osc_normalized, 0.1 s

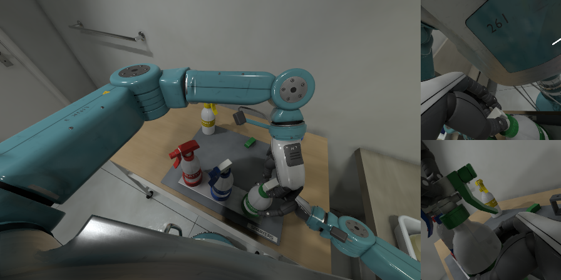R 287 -111 930, -20 93 -31, 98 21 0, 60, tips 16 7 125, 21 81 125, 4 83 125. L 281 -106 1056, 0 0 -100, 91 41 0, 12, tips 20 -32 125, 24 -60 126, 5 -57 124. Base. Camera 129 15 1396, 61 12 -78, 20 -98 0

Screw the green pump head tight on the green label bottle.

[0.000, 0.000, 0.000, 0.000, 0.000, 0.000, 0.05, 0.000, 0.000, 0.000, 0.000, 0.000, 0.000, 0.000, 0.000, 0.000, 0.004, 0.000, 0.000, 0.000, 0.014, -0.116, 0.99, 0.000, 0.000, 0.000, 0.000, 0.000, 0.000, 0.000, 0.000, 0.000, 0.000, 0.000, 0.000]
